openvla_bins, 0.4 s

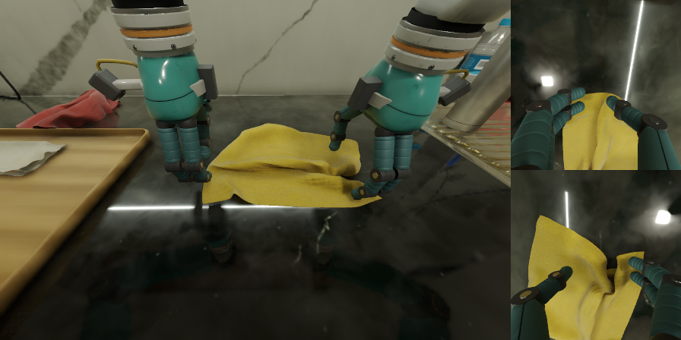R 151 -14 281, -2 62 79, 15 78 -61, 82, tips 0 -43 146, 12 54 144, -12 58 144. L -84 -13 267, 0 69 73, 0 -73 69, 30, tips 0 24 145, 12 -23 146, -12 -24 146. Base. Head 0 42. Camera 1052, 0 -74 -67

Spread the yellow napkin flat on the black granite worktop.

127 125 131 121 129 127 158 128 128 128 128 121 130 128 118 131 133 129 128 118 128 128 60 128 128 128 128 128 128 128 128 128 128 128 128 128 128
